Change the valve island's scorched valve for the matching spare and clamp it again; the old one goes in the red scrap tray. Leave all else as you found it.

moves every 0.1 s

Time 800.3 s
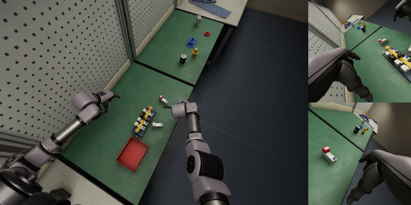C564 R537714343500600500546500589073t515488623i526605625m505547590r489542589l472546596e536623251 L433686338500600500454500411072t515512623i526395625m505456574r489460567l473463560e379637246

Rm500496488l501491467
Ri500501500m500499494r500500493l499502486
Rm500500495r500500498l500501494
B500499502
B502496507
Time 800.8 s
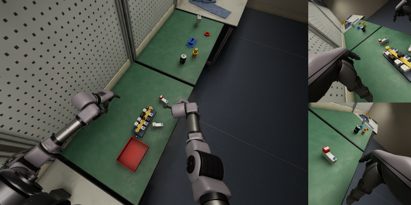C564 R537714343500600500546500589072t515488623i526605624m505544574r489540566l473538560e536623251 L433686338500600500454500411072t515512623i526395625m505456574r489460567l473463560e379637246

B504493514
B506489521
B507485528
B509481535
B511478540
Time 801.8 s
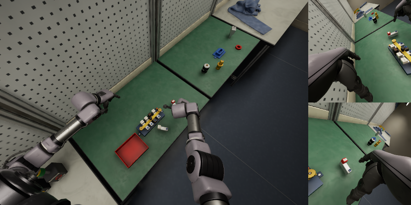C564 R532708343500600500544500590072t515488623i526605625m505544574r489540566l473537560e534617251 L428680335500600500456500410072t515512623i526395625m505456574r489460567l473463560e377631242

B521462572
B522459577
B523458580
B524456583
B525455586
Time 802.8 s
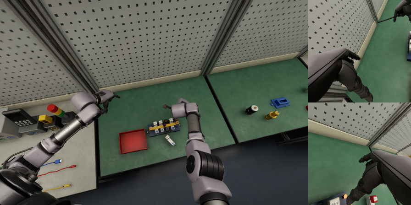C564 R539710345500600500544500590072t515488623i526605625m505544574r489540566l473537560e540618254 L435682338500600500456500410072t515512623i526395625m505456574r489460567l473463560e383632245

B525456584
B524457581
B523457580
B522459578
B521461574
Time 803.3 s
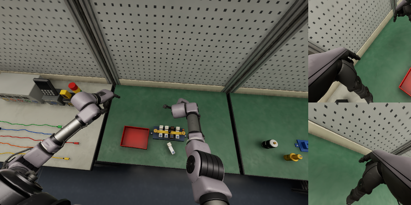C563 R538709346500600500544500590072t515488623i526605625m505544574r489540566l473537560e539617255 L434681339500600500456500410072t515512623i526395625m505456574r489460567l473463560e382631247

B520463570
B519465565
B517468560
B515472553
B513474549
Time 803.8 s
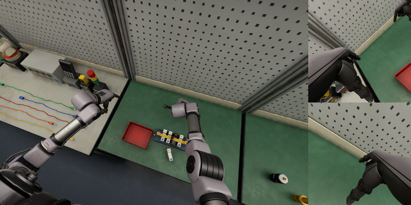C564 R538712345500600500546500589072t515488623i526605625m505544574r489540566l473537560e537621253 L433684340500600500454500411072t515512623i526395625m505456574r489460567l473463560e380635249

B512477543
B510480537
B508484530
B506488522
B504491516
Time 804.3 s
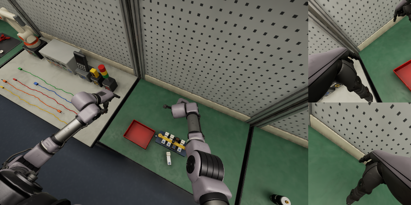C564 R542711342500600500546500589072t515488623i526605625m505544574r489540566l473537560e541619250 L438683336500600500454500411072t515512623i526395625m505456574r489460567l473463560e384634244

B502495509
hold
hold
hold
hold
hold
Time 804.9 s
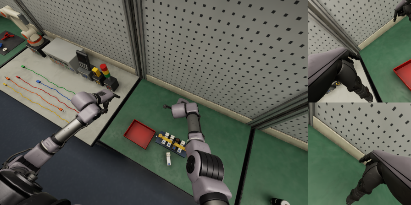C564 R542711341500600500546500589072t515488623i526605625m505544574r489540566l473537560e541619249 L438683336500600500454500411072t515512623i526395625m505456574r489460567l473463560e384634245

R501500500
R504500501502502500500
R509501503505504500500
R513502504508506500500
R518501506511508499500
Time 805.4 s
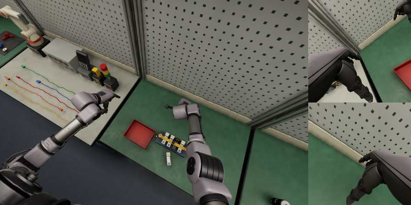C564 R546712343500600509552493585072t515488623i526605625m505544574r489540566l473537560e542621248 L438683336500600500454500411072t515512623i526395625m505456574r489460567l473463560e384634245

R521500506514509500500
R524499505517509500500
R526498503519509501500
R527496502521508502500
R528494499522507503500
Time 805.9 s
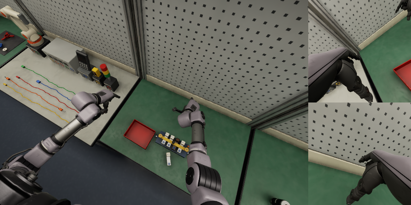C564 R560710347502591541565468569072t515488623i526605625m505544574r489540566l473537560e542630240 L438683336500600500454500411072t515512623i526395625m505456574r489460567l473463560e384634245

R525490496523504503500
R518482496525496501500
R507474496525485497500
R493472491520476493500e494521469
R484476484514471491500e491519470
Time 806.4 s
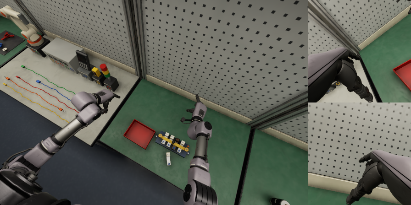C564 R563698345490569571548441564072t515488623i526605625m505544574r489540566l473537560e541641226 L438683336500600500454500411072t515512623i526395625m505456574r489460567l473463560e384634245

R476485474507468491500
R476496463500469491500
R479505454493471492500
R483512447487473492500
R490516442482477493500
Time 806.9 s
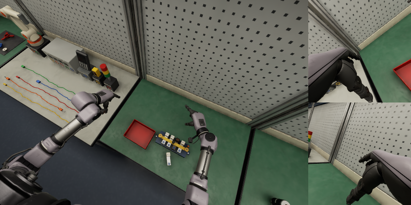C564 R552700321467579552500445584072t515488623i526605625m505544574r489540566l473537560e536649210 L438683336500600500454500411072t515512623i526395625m505456574r489460567l473463560e384634245

R497518440478482493500
R502518439476486493500
R506515439475489494500
R509511444477493494500
R511508451479497494500
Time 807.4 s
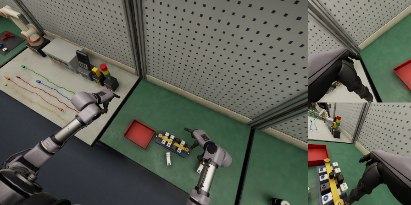C564 R555708288471595508478485596072t515488623i526605625m505544574r489540566l473537560e533653197 L438683336500600500454500411072t515512623i526395625m505456574r489460567l473463560e384634245

R510505457482499495500
R508502467486499496500
R506501476489499497500
R504500487493500499500
R502500495
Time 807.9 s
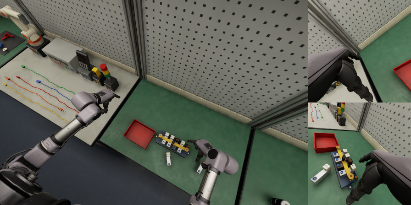C564 R559709274476596489478506597071t515488623i526605625m505544574r489540566l473537560e532654191 L438683336500600500454500411072t515512623i526395625m505456574r489460567l473463560e384634245

hold
hold
hold
hold
Rt500501500i500499500 L511504494500508500500t500499500i500502500
R499501500t500504501i500495501 L523509488500516500500t500496501i499505501
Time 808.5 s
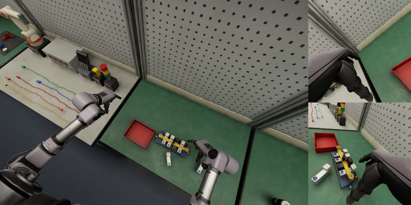C564 R559709274476596489478506597070t515489623i526604625m505544574r489540566l473537560e532654191 L441684335500600500447500415070t515511623i526397625m505456574r489460567l473463560e385635245

R500502499t500507501i499492501 L536514482500524500500t500492501i499507501
Rt500510501i499491501 L543517478500529500500t500490501i499509501
R501502500t500511500i499491500 L547519476500532500500t500490500i499510500
Rt500511500i499490500 L547519476499533500500t500490500i499510500
R500502500t500510500i499490500 L546519476499533500500t500490500i499510500
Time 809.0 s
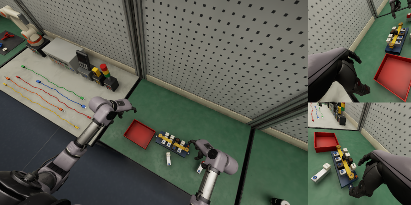C564 R559710274476596489478506597046t515504624i524588626m505544574r489540566l473537560e532654191 L464694323499600500411499455047t515496624i524412626m505456574r489460567l473463560e405647241

Rt500510500i499490500 L547519476499533500500t500489500i499510500
R500502500t500511500i499490500 L546518476500532500500t500489500i499510500
Rt500506500i500496500r500500499 L548518476500533499500t500494500i500504500r500500499
R500501500t501520497i499481496m500500498r500500497l500500498 L548519476499533499500t501480497i499519496m500500498r500500497l500500498
R500502500t500498500i500497500m500499500r500501500l500500499 L547519476499533500500t500502500i500503500m500500501r500499500l500500499
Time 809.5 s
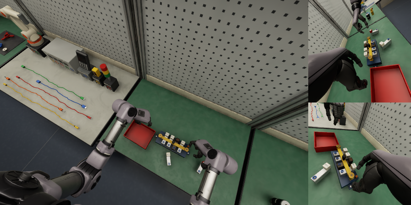C564 R559711274476596489478506597018t516523623i522569624m505544573r489540565l473537559e532654192 L489704310500600499401500512018t516477623i522431624m505456573r489460565l473463559e435654242

Rt499497500m500500501r500500501l500500501 L547518476500533500500t499503500m500500501r500500501l500500501
R501501500t499494501l500500501 L542516478500530500500t499506501l500500501
L533513483500524500500
L524509487500517500500
L512504494500508500500
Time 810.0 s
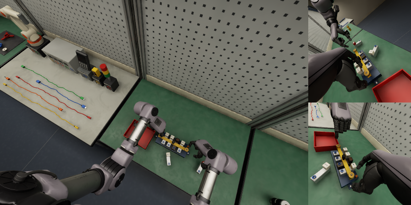C564 R559711274476596489478506597027t515517624i523575626m505544575r489540566l473537560e532654191 L507711301499600499416500554028t515483624i523425626m505456574r489460566l473463560e459651244

L504502498
hold
L499500500500500500500
hold
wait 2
R498506502500505501500t500502500i500497500 L501505499501513497500t500498500i500503500
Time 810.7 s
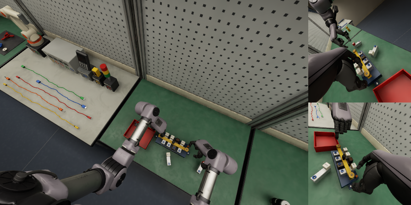C564 R559711274476596489478506597027t515517624i523575626m505544575r489540566l473537560e533654191 L507711301499600499416500554028t515483624i523425626m505456574r489460566l473463560e460651245

R495511503499510502500i500498500 L503509498502526493500i500502500
R494513504499513503500t500508499i499492498m500500499r500500499l500500499 L504510498502532491500t501492499i500508498m500500499r500500499l500500499
R494513505499513503500t500501500i500498500m500500499r500500501l500501500 L503510498502533491500t500499500i500502500m500500499r500499500l500499500
R494514505499514504500t500501500i500498500r500500501l500500501 L504510498502534491500t500499500i500502500r500499500l500500501
R494514504500513504500t501509498i499491498m500500498r500500498l500500499 L504510498502534491500t500491498i499509498m500500498r500500499l500500499
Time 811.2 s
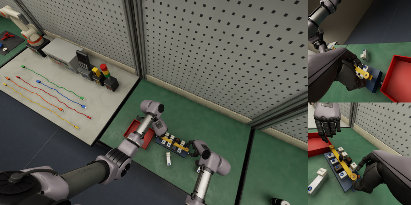C564 R556718276468595493499507600021t515521624i523570625m505544574r489540567l473538560e529653191 L509716300514599499457507590021t515479624i523430625m505456574r489459566l473462560e465647254

R495513503500511503500t500501500i500501500m500500501r500500499l500499500 L504511498502535490500t500499500i500499500m500500501r500501500l500501500
R497511502499508501500 L504511498502533491500m500500501
R498510501500506501500r500500501l500500501 L503511499502528492500l500500501
R499509500500504501500t500500501i500499501 L502512500501522494500t500500501i500501501
R500509499500503501500t500504500i499496500 L501513500500517496500t500496500i500504500
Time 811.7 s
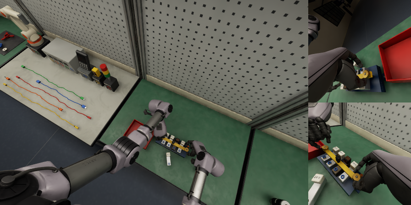C564 R554724277464593497513508599019t515523624i523570626m505544575r489540566l473537560e527653191 L511722299527596491511507599020t515477624i523430626m505456574r489460566l473463560e474639265

R500508501500503500500t500505500i499495500 L501512501499513497500t500495500i500505500
R501505500t500505500i499494500 L500507501499507498500t500495500i500506500
R500502500500500500500t500501500i499495500 L499502500t500496500i500505500
Rt500499500i499494500 Lt500496500i500501500
Rt500504499i499495498 Lt500496499i499506498
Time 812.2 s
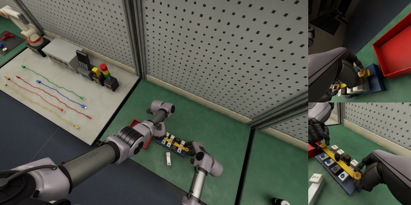C564 R555726277464593498515508598013t515526625i522564626m505544575r489540566l473537560e527653191 L512725299528595487523507597012t515472625i522435626m505456574r489460566l473463560e478634272

R499500500500497499500t501514497i499488496m500500497r500500498l500500498 L500501499500498501500t501487496i499515495m500500498r500499498l500500498
R499500500501484496500t502522494i499482493r500500497 L500501499501485504500t502479493i498524491m500500497r500500497
R498499502502469492500t502523492i498479491m500500497r500500497l500500497 L501500499503469508500t503476491i498524490m500500497r500500497l500500497
R498499503504457489500t503523492i498478490m500500497r500500497 L502500499502456512500t504477492i498524490m500500497r500500497
R497499503506449488500t503523492m500500497r500500497l500500498 L503500500500448514500t506477492m500500497r500500497l500500498
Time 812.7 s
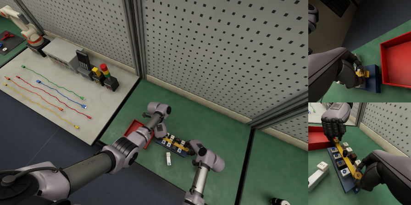C564 R554726277476597489477505597009t513529624i522562625m505544571r489540562l473537557e531653196 L512726299520598499483505598009t512470624i522438625m505456570r489460562l473463557e471642262

R497499502509445489500t504523492m500500497r500500497l500500498 L503500501497446514500t507477492m500500497r500500497l500500498
R498499501511444491500m500500497r500501497l500500498 L503500502495446513500m500500497r500500497l500500498
R498499501514444493500 L502500503492444512500
R499499500515446496500m500500497r500501498l500501498 L501501504490446510500t507477492m500500497r500499498l500499498
R499499500515444499500 L499501504488445508500
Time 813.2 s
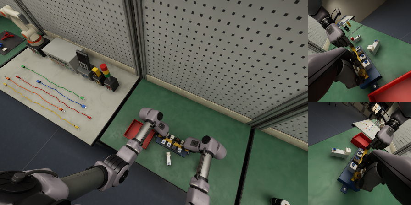C564 R553726277500600500407500536009t514528624i522561625m505544566r488541558l473538554e538649209 L512726299497600495408499540009t512470624i522438625m505456566r488460558l473462554e462650247

R500499500515444501500i498479491m500500497r500501498l500501498 L498501505487445506500t507477492m500500497r500499498l500499498
R500499501514445505500 L497502504486445503500
R501500501513445507500t503518495i498483494m500501499 L496502503485446501500t505482495i498518494m500499499r500499499
R501499502511451508500t501506499i499494499m500500501r500500501 L495502502487452498500t501494498i499506498m500500501r500500501
R500499502507463508500t500499500i500500499r500499501l500500501 L495501501491463497500t499500500i500499500l500500501
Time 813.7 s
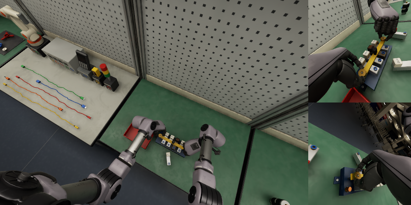C564 R553726277482597517418495443010t515528624i522563626m505544564r488542556l473539552e546640227 L511726300511595471415494448010t513471624i522437626m505456563r488458556l473461552e456653233

R498499503501491502500i500500499 L497499500498491500500t500501500
R497499503496521495500t499500499 L500497500506522503500
R497500501492542492500t500499500i500499500 L502497499511543503500t500501500i500500499
R499500501489552493500t500497500i500501500 L503497499514552501500t500503500i500499499
R500500502487554495500t500496500i500503500 L503499498514555498500t500504500i500499499
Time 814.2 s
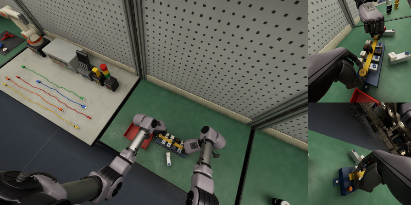C564 R553725278493599514403496477013t514526624i522565625m505544564r488541557l473539553e542645219 L511725300500598479402496482013t512472624i522433625m505456564r488459557l473461553e458652238

R500500502486555497500t500497500 L502501497514555496500
R502499503486554500500t500499500m500500502r500500502l500499501 L502501497513554493500i500499500
R503499501485555503500i500501500m500499506r500499505l500499504 L502501496511555491500
R504499500486555506500t501501500i500501500m500500506r500499506l500499505 L500501497509555489500m500500502r500501502l500501501
R504499499488554508500i500500501m500500507r500499507l500500505 L499500499507554487500t502498501m500500510r500501509l500501506
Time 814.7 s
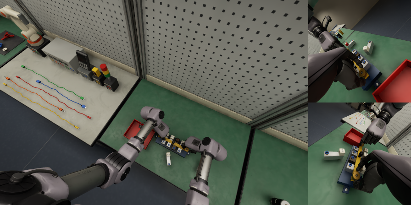C564 R554725278494599490428502569017t514524624i522568625m505543570r489540562l473538557e536651205 L512726299505600503432501573017t512475624i522431625m505456565r488459558l473462553e465648251

R503501498490554510500t501504500i500497500 L498500499504554486500t503495500i500503500l500501506
R503502498492554511500i499495500r500500502 L498500500501554486500t502495500
R503503498495548512500t500503501i499494500 L498500502499548487500t501495500i500503501
R502505498498538510500t500503500i500498500 L499500501498538490500t500501500i500503501
R500504499500510502500i500497499 L500500500499510497500t500499500i500501500
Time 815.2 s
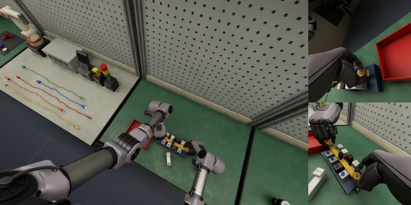C564 R555725277466594495506507600012t515527625i522564626m505543574r489540566l473538560e529653192 L511726299527596490513506599012t515472625i522434626m505456574r489460566l473463559e476637269

R497502501501480494500t501512497i499488496m500500498r500500498l500500498 L502500499501481505500t500491497i499508497m500500499r500500499l500500499
R496500503503459489500t502516495i499483493m500500497r500500497 L501500498502459512500t502482495i499516494m500500497r500500497l500500497
R496499503506449488500t501509498i499490497m500500497r500500497l500500497 L502500499500449514500t503477492i498521492
R496499501509446489500t502511497i499490497m500500497r500500497 L502500500498446514500t504477492m500500497r500500497l500500498
R496499500511445491500i499491497m500500497r500500497l500500498 L503500502495445514500t505476492i498521492m500500497r500500497l500500498
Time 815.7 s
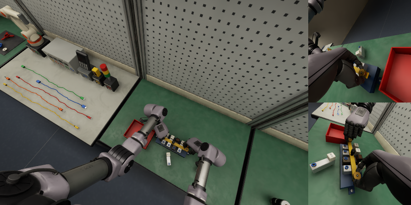C564 R554726278489599489444503583010t515527624i522562625m505543570r489540562l473538556e534652202 L512726299510599503449503586009t512469624i522437625m505456571r489460563l473463556e467646255

R497499499512445493500t502514496i499488496m500500497r500500497l500500498 L502500503492444512500m500500497r500500497l500500498
R498499499513445496500t502516496i499485495m500500497r500500497l500500498 L501500504490445510500t507476492m500500497r500500497l500500498
R499500499515444499500t502518495i498483494m500500497r500501497l500501498 L500500504488445508500m500500497r500499497l500499498
R500500499515445501500t503521493i499481492m500500497l500501498 L499501504487445506500
R500500499514446504500t503523492i498479491m500500497r500501498l500501498 L497501504486446503500m500500497r500499497l500499498
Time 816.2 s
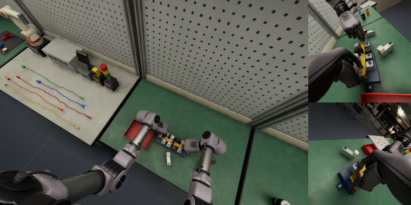C564 R553726278497599510400497497009t514528624i522562625m505544565r488541558l473539553e541647215 L511726300497599484400497502008t513469624i522436625m505456566r488459558l473462553e460651242

R501500500513446507500t503518494i499483493r500501499 L496501503486446501500t505481494i499518494r500499498
R502500501510450508500t501507498i499494498m500500501l500500501 L496501503487451499500t502493498i500507498m500499500r500500501l500501500
R501500501507459508500t500499500i500500501r500499501 L496501502490460497500t500501500i500500499m500500502
R500499501504475505500t500499500i500501500r500499501 L497501501494475497500i500499500l500500501
R500499501502490502500t500499500 L499501500498489499500
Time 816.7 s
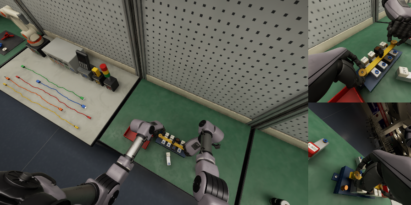C564 R553725277474595516430493429011t515527624i522565626m505544565r488541557l473539553e549635234 L510726300517594469425492434011t513471624i522435625m505456566r488458558l473462553e455653229

R500500500500498500500t500499500i500499499 Lt500500499i500499500
Rt500497500i500502500 Lt500502500i500498500
R500500500t500497500 Lt500504500i500497500
Rt500498500i500502500 Lt500503500i500498500
R500500500500502499500m500500502r500500502l500499501 L500499500500502500500t501503500m500500503r500501503l500501503
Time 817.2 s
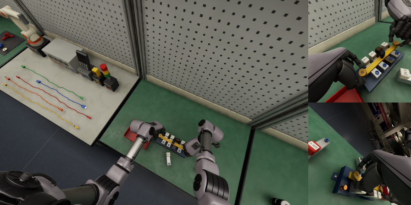C564 R553725277473595515433493426016t514524624i522567625m505544565r488541558l473539554e549634234 L510726300519593470428492431016t513474624i522431625m505456566r488458558l473462553e455653229

R499500501498514497500m500500505r500499505l500499503 L501498500503515501500m500501505r500501505l500501504
R498500500495530494500i500501500m500500506r500499506l500499504 L501496500507530503500t502501500m500500506r500501505l500500505
R498501500491543492500i500501500m500500506r500500505l500500504 L502496499511542503500m500500504r500501504l500500503
R498500501489550493500r500500503l500500503 L503497498513550501500m500500503l500500502
R499500503487553495500m500500502r500500502 L503499499514554499500r500500502
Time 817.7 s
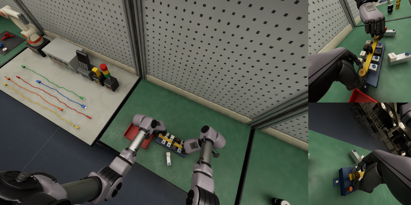C564 R553725278493599514403496475017t514524624i522568625m505543573r489540565l473538559e543645219 L511725300500598479402496480018t515476624i522431625m505457573r489460565l473462559e458652238

R501500502486554497500t501500501m500500501 L503500498514555496500
R502499502486555499500 L502501497513555493500
R502499501486556502500 L501501496512555491500
R503499501486556505500 L500501497510555488500
R505499500488554508500t500502500i500499500 L499501498507554487500
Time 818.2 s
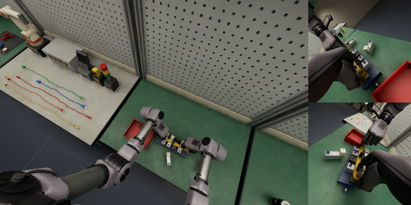C564 R554725278495599491426502567017t515524625i522568626m505543574r489540566l473538559e536651205 L512726299504600502430501571018t515476624i522431625m505457574r489460566l473462559e465648250

R504500499490555510500t500506500i500495500 L498500500504555486500t500496500i500504500
R503502497492554512500 L498500500502554486500
R502504497494550512500t500506500i500495500 L498500501499550487500i500504500
R502505498497539510500t500503499i500497499 L498500501498539490500t500497500i500504500
R500504501500512503500t501508497i499492497m500500498r500501499l500500499 L500499501499512497500t500501500i500504500
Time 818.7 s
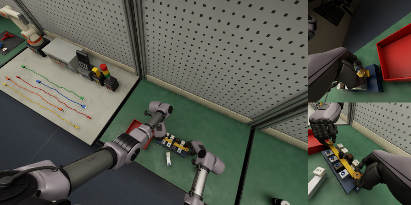C564 R555725277467594495506508600011t514528625i522564626m505543574r489540566l473538559e529653192 L511726299527596490513506599012t515473624i522435626m505457574r489460566l473462559e476637268

R497501502502481495500t502515495i499487495m500500497r500500497l500500497 L501500499501480505500t500499500i500503499
R496500503504459489500t503516495i499486495m500500497r500500497 L502501499502459511500t500493498i499509497m500500498r500500498l500500499
R495500503506448487500i499487496m500500497r500500497l500500498 L502500500501449514500t501486496i499513495m500500497r500500497l500500497
R495499502509444489500m500500497r500500497l500500498 L503499501498445515500t502487497i499511496m500500497r500500497
R495499501510444491500m500500497r500500497l500500498 L502500502495445514500t502490498i499510497m500500497r500500497l500500498
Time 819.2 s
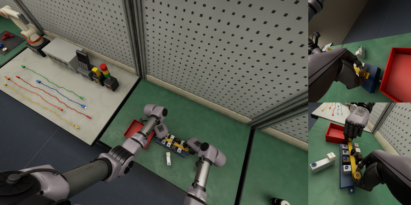C564 R554726278489599489444503583009t515528624i522562625m505543569r489540561l473538556e534652202 L512726299510599503448502585010t514471624i522437625m505457571r489460563l473462557e467647254

R496500500512445493500i499488496m500500497r500500497l500500498 L502500504492445512500t503489497i499511496m500500497r500500497l500500498
R497500499514444495500 L500500504490444510500t503487497i499512496m500500497r500500497l500500498
R498500499515444499500m500500497r500501498l500501498 L499500504488444508500t503487496i499513495m500500497r500500497l500500498
R499500498515444502500 L498500505487445506500m500500497r500499497l500499498
R500500498514446505500 L497501504486446503500i499514495m500500497l500499498
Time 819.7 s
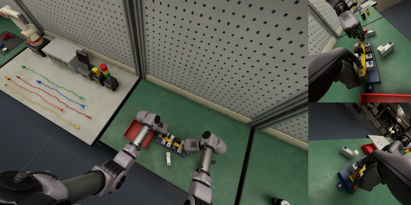C564 R553725278497599510400497497009t515529624i522563625m505544565r488541558l473539553e541647215 L512726300497599485400497502010t514471624i522437625m505457566r488460558l473462554e460651241

R500501499512445506500t501513497i499489497m500501499r500501499l500501499 L495501503485446501500t502490498i499511497
R501501500510450508500t501505499i500496499m500501500l500500499 L495501502487451498500t501496499i500504499m500500501l500501500
R501500500507460508500t500499500i500499500m500500501r500500501l500500501 L495501502490461497500t500501500i500500499r500501501l500501501
R499500500502489502500i500500499r500499501 L497499501497489499500i500500499
R498500501496520495500t500499500 L500496500505520502500t500501500i500500499l500500501
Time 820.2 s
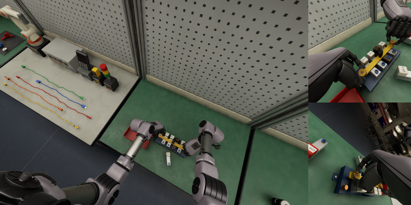C564 R553725278475596517428493431011t516528624i522565626m505544565r488541557l473539553e547637231 L511726300516594469423493436012t514472624i522435625m505457566r488460558l473462553e455653231

R498500501491540493500t500499500i500500499 L502496498511541503500t500501500i500500501
R499500502489550493500t500498500i500502500 L503497498514551502500t500502500i500500501
R499500502487554494500t500498500 L503499498514555499500i500501500
R499500501486556496500 L503501497514556496500
R501499502485556500500t500499500i500501501m500499503r500499503l500499502 L502501497513556493500i500502499
